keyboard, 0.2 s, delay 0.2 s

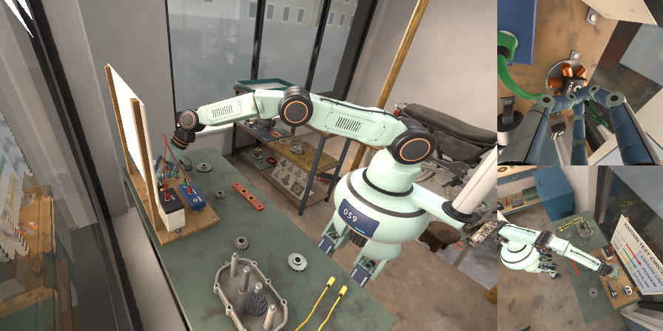R -285 539 691, -49 83 -25, -77 -55 -33, 1, tips 0 -3 142, 10 2 145, -12 4 145. Base. Camera 613, 5 55 84, 100 -9 0

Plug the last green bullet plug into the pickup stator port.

> a2 r4 s2 z20 thumb 0 -4 2 index 6 4 2 middle -5 4 2
